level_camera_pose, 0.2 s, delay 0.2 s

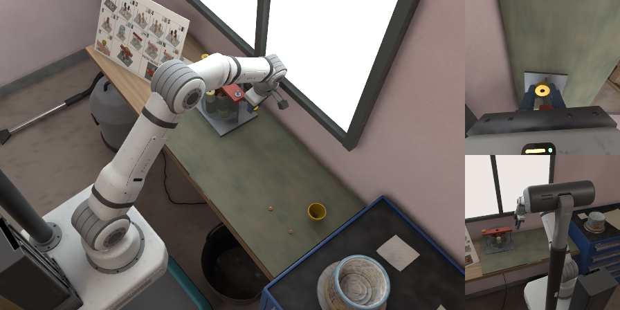R 78 1122 923, -17 97 18, -70 1 -71, 29. Base. Camera 1285, 0 84 55, 100 0 0
R519780481483597518430501429029 B500500500

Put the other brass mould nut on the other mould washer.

R508759488475597504484500401024
